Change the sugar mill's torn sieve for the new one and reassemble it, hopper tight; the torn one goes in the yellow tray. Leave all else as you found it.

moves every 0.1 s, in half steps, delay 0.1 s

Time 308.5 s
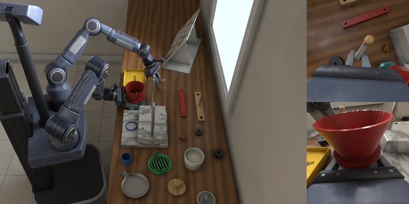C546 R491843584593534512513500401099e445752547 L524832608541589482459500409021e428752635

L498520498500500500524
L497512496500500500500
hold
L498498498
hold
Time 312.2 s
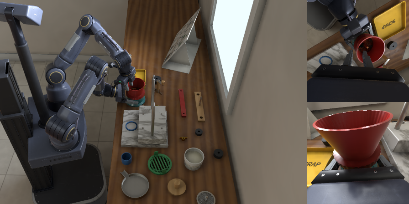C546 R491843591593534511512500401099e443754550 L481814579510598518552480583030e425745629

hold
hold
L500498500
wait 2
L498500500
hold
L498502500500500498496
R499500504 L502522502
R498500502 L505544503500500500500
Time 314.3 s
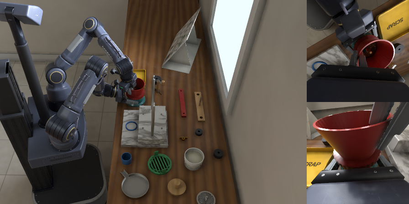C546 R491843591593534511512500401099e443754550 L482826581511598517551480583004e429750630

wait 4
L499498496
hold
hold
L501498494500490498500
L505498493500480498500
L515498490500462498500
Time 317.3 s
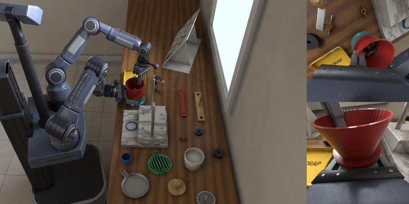C546 R491843591593534512513500401099e443753550 L494826601491598482452480415003e427746630

L460498504500404502500
L461498496500406500500
L462498489498404500500
L465498483498406502500
L469498478498408502500
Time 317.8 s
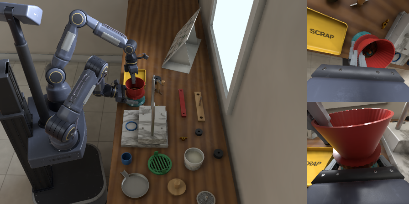C546 R491843591593534512513500401099e443754550 L484826601508598482535480409003e411734627

L472498476498418500500
L480498477498432500500
L487498482498450500500
L492498487498468500523
L495498493498484500500
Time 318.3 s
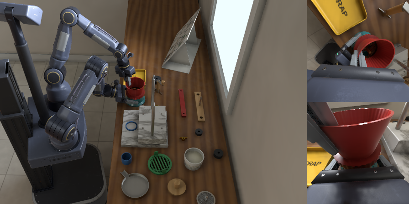C546 R491843591593534512513500401099e443754550 L478826596518598491585480451003e404727618

hold
hold
hold
hold
hold
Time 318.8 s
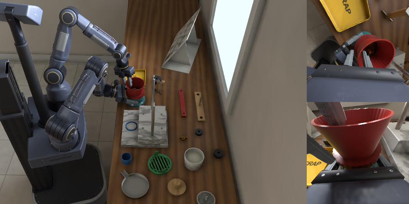C546 R491843591593534512513500401099e443754550 L478826596518598491588480457026e403726618

L500498502500512500500
L503498508500526500500
L510500513500544500500
L517500518500564500500e519524536
L525498521500586500500
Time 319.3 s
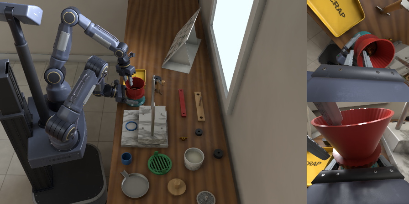C546 R491843591593534512513500401099e443754550 L479826598516598487576480438026e404727620

L533498521500604500500
L538498513500610500500
L541500506500610500500
L542500498500610500500
L541500490502612498500
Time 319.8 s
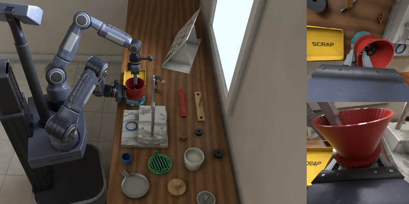C546 R491843591593534512513500401099e443754550 L489826602498598479494479402026e417739629

L539498478502614498500
L534498471500612500500
L527500466500610500500e563548475
L522500460500612500500e554542468
L514498456502610498500e543528463
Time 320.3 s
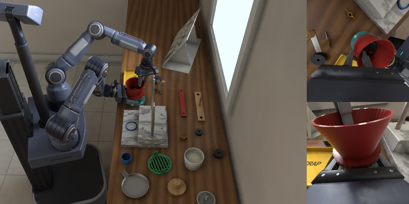C546 R491843591593534512513500401099e443754550 L498826596482598490413479455026e435752626

L505498453502610498500
L496498456500610500500
L486500458500612500500
L478500459500612500500
L472498464500610500500
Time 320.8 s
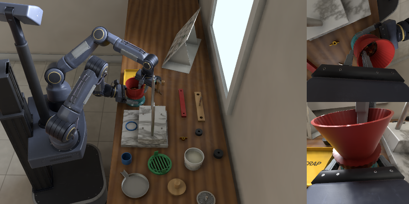C546 R491843591593534512513500401099e443754550 L498826585483598510416480550026e442756618

L465498471500610500500e486488512
L461498480500608500500e477488526
L456498488500610500500e470484533
L457498494500608500500e465484539
L462498502500592500500
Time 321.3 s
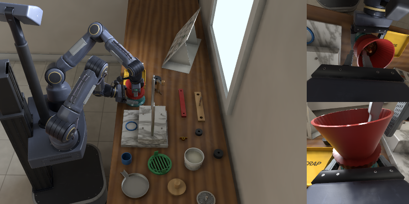C546 R491843591593534512513500401099e443754550 L488825579500598521499479598026e437752621

L468500505500578500500
L479500505500554500500
L486500504500536500474
L492498503500518500500
hold
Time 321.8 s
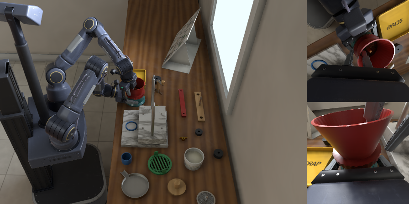C546 R491843591593534512513500401099e443754550 L482826580511598518551479584026e429749629

hold
hold
hold
hold
hold
hold
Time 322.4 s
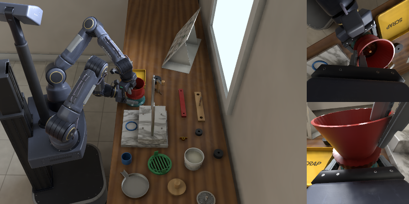C546 R491843591593534512513500401099e443754550 L482826581511598517551479584005e429749630

hold
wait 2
L503500495502490500500
L507500493502476500500
L515498492502458500500
L521498491502444500500
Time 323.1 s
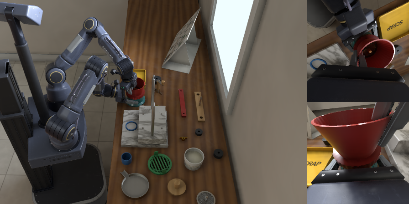C546 R491843591593534512513500401099e443754550 L483826580509598518544480588004e430749629

L529498492500426500500e536514466
L534498495500414500500e537520466
L537498503502408500500
L536498509502406500500
L533498515502406500500
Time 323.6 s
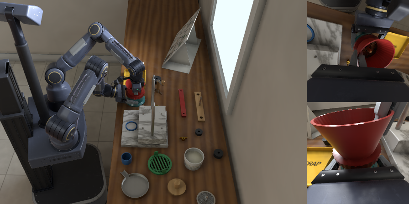C546 R491843591593534512513500401099e443754550 L491825579495598519478480596004e438752620

L529498520502408500500
L526498525502408500500
L520498529502408500500e509514505
L515498532502408500500e502512514
L509498535502406500500
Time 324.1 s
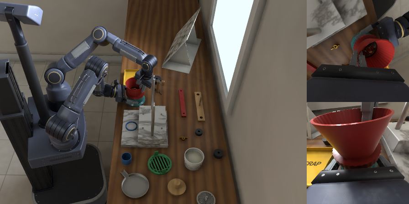C546 R491843591593534512513500401099e443754550 L498825585482598509413480546004e442755618

L503498536502406500500
L497498537502406500500
L489498538502406500500
L483498535502406500500
L476498532500404502500
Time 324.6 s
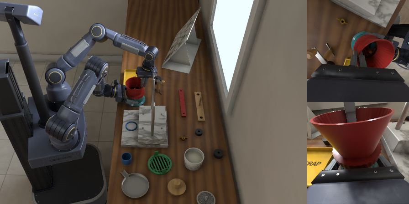C546 R491843591593534512513500401099e443754550 L499825595482598492409480464004e437753624

L474498526500406502500
L469498521500408502500e449466522
L464498515500406502500e444462516
L461498510500404502500
L460498504500404502500
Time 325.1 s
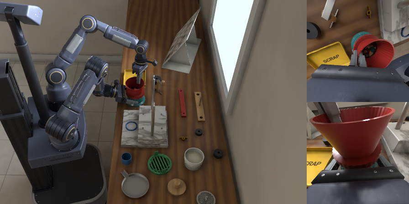C546 R491843591593534512513500401099e443754550 L492825601495598481468480407004e423744631

L459498496500406502500
L460498490500406502500
L463498483498408502500
L467498479498410502500
L472498476498416502500
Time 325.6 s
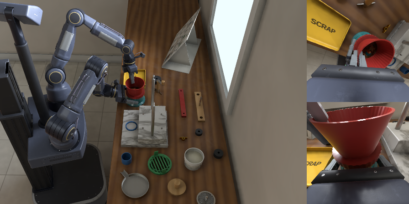C546 R491843591593534512513500401099e443754550 L483825601511598483550480416004e408732625

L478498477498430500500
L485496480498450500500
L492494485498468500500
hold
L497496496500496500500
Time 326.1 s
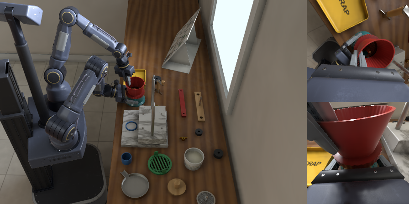C546 R491843591593534512513500401099e443754550 L478825596518598491587480456004e403726618

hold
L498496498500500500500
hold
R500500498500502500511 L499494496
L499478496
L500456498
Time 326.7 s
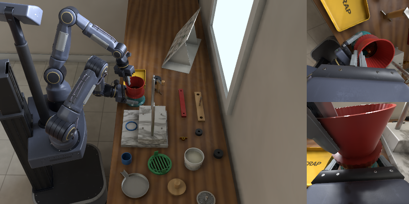C546 R491843591593534512513500401099e443754550 L478824596518598491588480458004e402726618

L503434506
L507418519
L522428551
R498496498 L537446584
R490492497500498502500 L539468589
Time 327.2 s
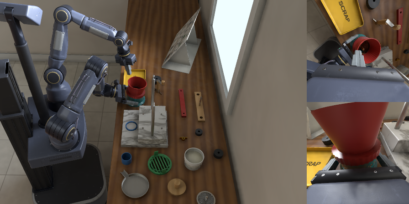C546 R491844591593534511512500401110e443754550 L481807603519598491588479457000e396724619

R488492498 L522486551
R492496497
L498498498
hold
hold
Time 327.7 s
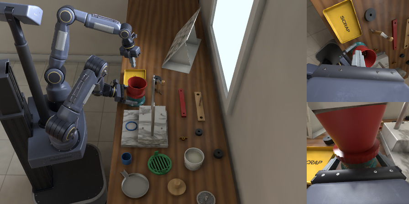C546 R490843591593535512513500401110e443753549 L485804613518598491588480457000e399726621

hold
R504502499 L493502483499508504532
R510504499500500498475 L487506464497518510500
L482514446494528517500
R502500498 L479522440492534517500
L483530454496526513500
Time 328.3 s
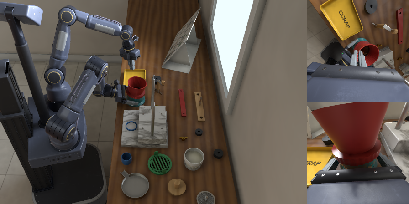C546 R491844591593534512513500401110e443754550 L483805607510599487584485448010e402727620

L490532475499512506500
L497520490
hold
L500500498500500500500
hold
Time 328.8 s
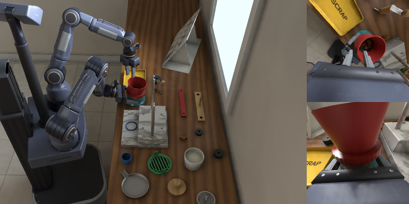C546 R491844591593534512513500401099e443754550 L481811601502599485578488438032e406728620

hold
hold
L499522494500500500494
L499546490
L498556488498500502500
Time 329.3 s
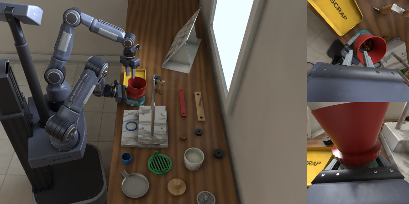C546 R491844591593534512513500401099e443754550 L481815600502599484578489438032e407729620

L499552490
L499532492
hold
hold
L498498498500500500474
hold
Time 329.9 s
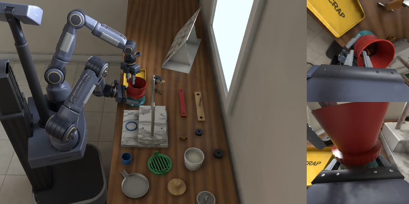C546 R491844591593534512513500401099e443754550 L481824599501599484578489438026e411731621

hold
L500498498
hold
hold
hold
hold
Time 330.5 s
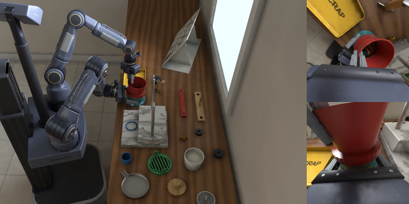C546 R491844591593534512513500401099e443754550 L481824599501599483578488438005e411731621

L495498495502488500500
L493498491504476501500
L492496487506468501500
L494492487506466501500
L497478492504480501500
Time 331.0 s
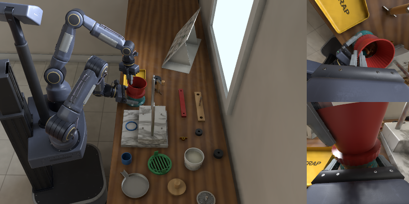C546 R491844591593534512513500401099e443754550 L480823597504599487588490453005e410729619

R498498498500500500511 L502458498502492498500
L506436501502498488500
L509420507505500479500
L520426538505502479500
L531440574504500485500
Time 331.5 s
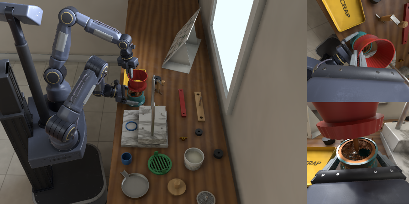C546 R491843591593534512513500401110e443754550 L482809598514599490589483458005e402725617

L539460601
R498498498 L540470609502500498500
R483492496500500502500 L541474613
R467482493501498504500 L539474612
R448470491499498506500 L537476604
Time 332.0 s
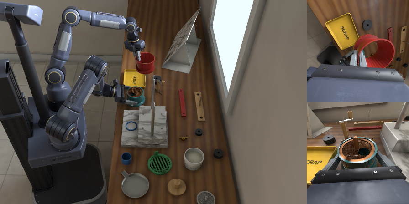C546 R489843591593535512513500401110e443753550 L493800626518598491588480458005e404728622

R440456491498496514500 L535478598
R462434491492490531500 L527484575
R491414493489486546460 L520488552
R513406494486482555460 L509492523
R520408497486480557460
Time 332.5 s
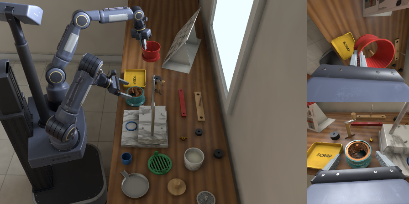C546 R480827589579559516522498402110e441736532 L500796647518598492588480458005e414736627

R525438502486480555500e542488399
R527472506486480555460
R525510504490486540466
R515528504495492523500
R504526501
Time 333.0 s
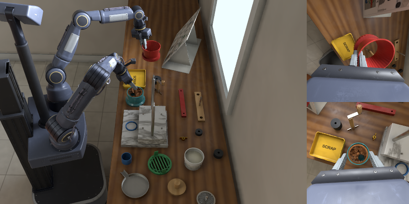C546 R487818590545588517537500407070e451733509 L500796647518598492588480458005e415736628

R502510500500498502500
hold
hold
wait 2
R502520500500500500475
R506540501
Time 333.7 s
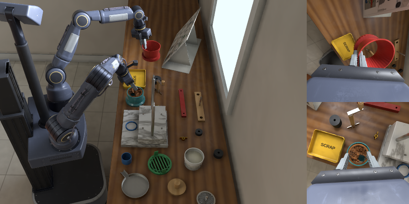C546 R488821590542589518538500408055e453735510 L500796647518598492588480458005e415736628

R508550501
R508544501
R504528499
R500508498
hold
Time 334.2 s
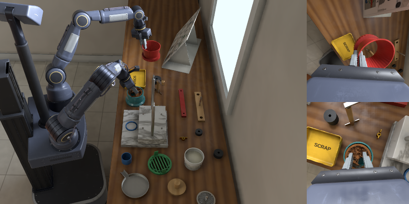C546 R490832591542589517538500407030e457739514 L500796647518598492588480458005e415736628

R500498498500500500470
hold
hold
hold
hold
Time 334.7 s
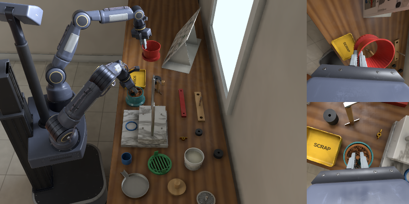C546 R490832591542589517538500408011e457739514 L500796647518598492588480458005e415736628

hold
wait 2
R498478498
R497460505500498498500
R495456533500484498500
R492464568500466500500
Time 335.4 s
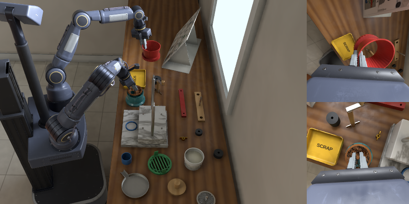C546 R489827592542589518540500408011e456738513 L500796647518598492588480458005e415736628

R490488596500452500500
R487508615502442500500
R484518624502438500500
R483520620502440500500
R483532608502446500500
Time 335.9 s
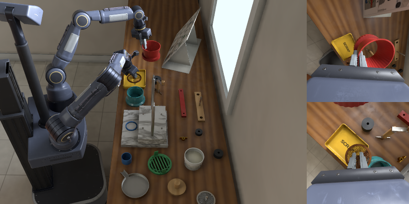C546 R487826621529589535578499437011e462748524 L500796647518598492588480458005e415736628

R488544587502456500500
R493546550502472500500
R495544521
R497526505
hold
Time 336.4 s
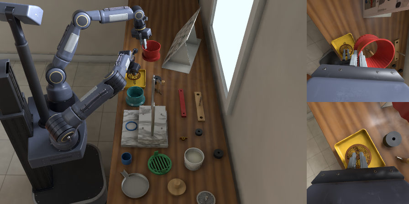C546 R485838636518589542592500460011e466765536 L500796647518598492588480458005e414736628

hold
hold
R500514498
R500532498
R499542496
R497536496500500500524
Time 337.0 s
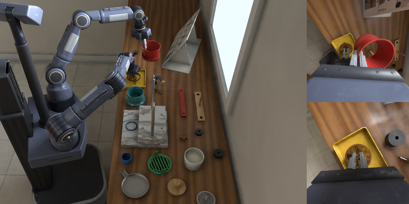C546 R485842637518589542592500460011e466767537 L500796647518598492588480458005e414736628

R498524498
hold
hold
hold
hold
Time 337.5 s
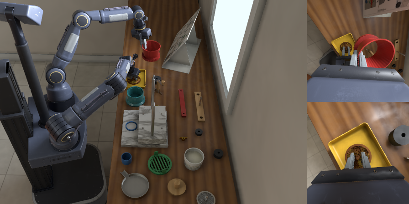C546 R485847637518589541592500460029e467769538 L500796647518598492588480458005e415736628

L500496498
hold
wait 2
R497476496
R497452492e502484486
R496426486
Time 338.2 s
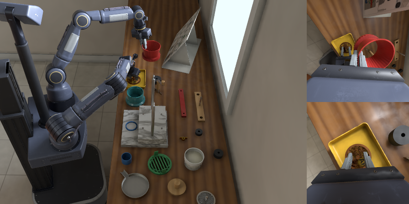C546 R485846636518589542592500460035e467768538 L500796647518598492588480458005e415736628

R496418474500504500500
R501432437502512500500
R505460398502520500500
R512482373500524500500
R511492365500526500500
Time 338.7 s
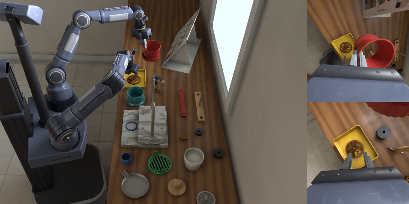C546 R485829624522589541588500453035e466755525 L500796647518598492588480458005e415736628

R510498363500526500500 L498498498500500498500
R510500361500526498500
R508500363500526498500e471454411
R510498361500528500500
R510498361500528500500
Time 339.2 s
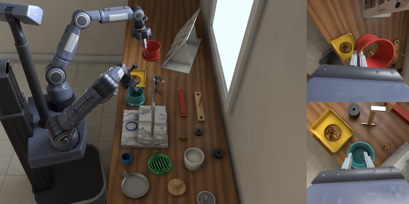C546 R487828589532588535575499434035e460738500 L500796647519598492588480458005e414736628

R510498361500528500500
R510498359500528500500
R510498363500526500500
R510498363500526498500
R510498363500528498500
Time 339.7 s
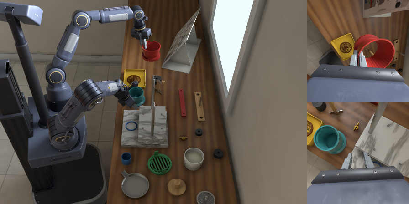C546 R490828553540588527556500417035e445729478 L500796647518598492588480458005e414736628

R514498362500528500500
R521498366500528500500
R529498364500528498500
R535498369500528498505
R546496374500528500500
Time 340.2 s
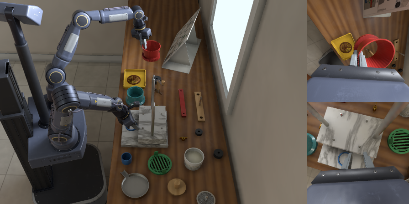C546 R495827516547587517533500406035e426724466 L500796647519598492588480458005e415736628

R556496374500530500500
R565496379500528498500
R572498384500528498500
R581496393500528498500
R586496398498528498500
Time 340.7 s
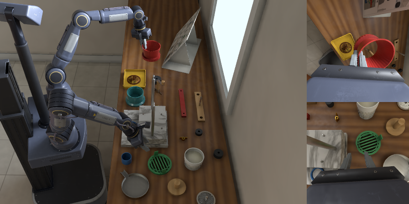C546 R511827484550586505508501400040e425725462 L500796647519598492588480458005e415736628

R595496405498526498500
R600496413500526498500
R605496418500526498500
R608496422498524498500
R608498425498524498500
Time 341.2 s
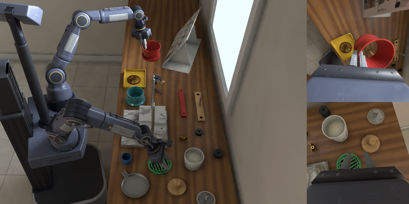C546 R537826459550586492484500401040e441734457 L500796647519598492588480458005e414736628

R608498425499524496500
R610496425499526496500
R607500430500524498500
R598520439498520498500
R582542452498516498500
